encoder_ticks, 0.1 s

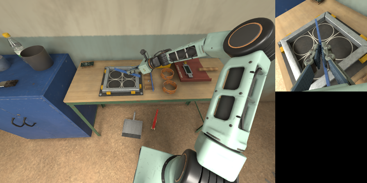R joints 15 52 43 99 -139 -26 -109, 554 360 919, 11 78 -61, 99 -13 0, 5. Torso joints 326. Base. Camera -8 155 1455, 59 16 -79, 26 -97 0
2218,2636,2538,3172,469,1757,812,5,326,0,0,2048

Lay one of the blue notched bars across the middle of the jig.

2146,2657,2474,3067,424,1626,820,0,325,0,0,2048
